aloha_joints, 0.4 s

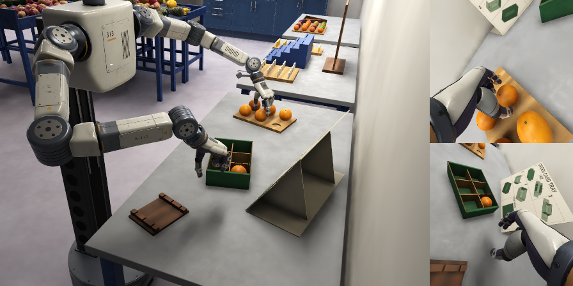R joints 50 50 -58 101 73 -57 -12, 553 -183 1002, 0 0 -100, 61 79 0, 60, tips 15 9 124, 23 84 125, 6 84 125, -10 41 66, -22 39 60. L joints 46 68 -66 65 117 -42 -58, 551 511 911, 0 0 -100, -84 54 0, 44, tips 15 -6 124, 15 -88 125, 7 -43 74, -10 -40 66, -21 -39 60. Torso joints 827. Base. Camera 862 -1039 1624, -29 82 -50, 94 35 4
[0.797, 1.186, -1.155, 1.129, 2.048, -0.725, -1.019, 0.46, 0.015, -0.006, 0.124, 0.015, -0.088, 0.125, 0.007, -0.043, 0.074, -0.010, -0.040, 0.066, -0.021, -0.039, 0.060, 0.869, 0.880, -1.014, 1.754, 1.275, -0.995, -0.209, 0.62, 0.015, 0.009, 0.124, 0.023, 0.084, 0.125, 0.006, 0.084, 0.125, -0.010, 0.041, 0.066, -0.022, 0.039, 0.060, 0.827, 0.000, 0.000, 0.000]

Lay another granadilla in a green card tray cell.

[0.781, 1.170, -1.149, 1.107, 2.057, -0.717, -1.041, 0.35, 0.015, -0.013, 0.124, 0.015, -0.079, 0.125, 0.007, -0.043, 0.074, -0.010, -0.040, 0.066, -0.021, -0.039, 0.059, 0.870, 0.879, -1.014, 1.753, 1.275, -0.995, -0.209, 0.62, 0.015, 0.009, 0.124, 0.023, 0.084, 0.125, 0.006, 0.084, 0.125, -0.010, 0.041, 0.065, -0.021, 0.039, 0.060, 0.827, 0.000, 0.000, 0.000]
